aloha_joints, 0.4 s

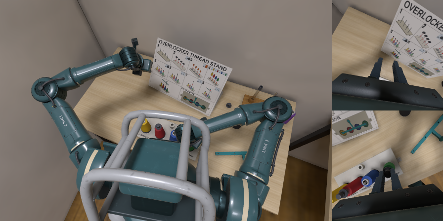R joints 100 17 -95 136 -95 96 143, 279 -56 161, 28 -13 -95, -41 -91 1, 17. L joints 116 50 -104 107 -96 76 58, 529 224 271, 47 1 -88, 1 -100 0, 29. Torso joints 375. Base. Camera 19 -44 963, 41 15 -90, 24 -97 -5
[2.028, 0.879, -1.811, 1.861, -1.668, 1.330, 1.004, 0.26, 1.748, 0.289, -1.663, 2.381, -1.663, 1.674, 2.500, 0.16, 0.375, 0.000, 0.000, 0.000]

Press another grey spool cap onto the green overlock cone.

[2.027, 0.879, -1.811, 1.861, -1.668, 1.330, 1.004, 0.26, 1.729, 0.284, -1.691, 2.383, -1.699, 1.664, 2.509, 0.00, 0.375, 0.000, 0.000, 0.000]
